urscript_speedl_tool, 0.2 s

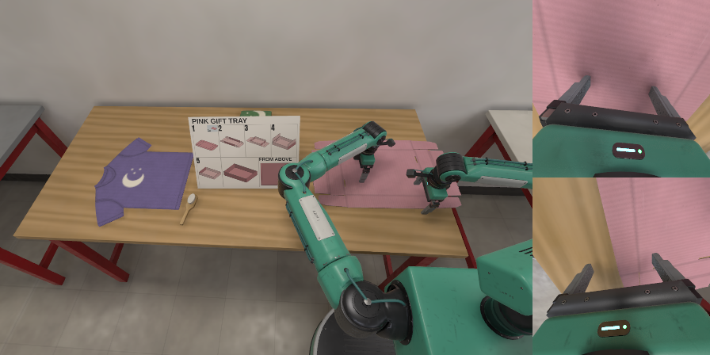R 539 905 541, 1 99 10, 4 -10 99, 110. L 360 960 718, 0 100 -1, -3 -1 -100, 110. Base. Camera 1777, -3 81 58, 100 4 0

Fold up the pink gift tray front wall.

speedl(in_tool([0.000, 0.000, 0.000, 0.00, 0.00, 0.00]), a=5) # right
rq_move(0) # right
speedl(in_tool([0.000, -0.001, 0.023, 0.00, 0.00, 0.00]), a=5) # left
rq_move(0) # left
set_base([0.000, 0.000, 0.00])
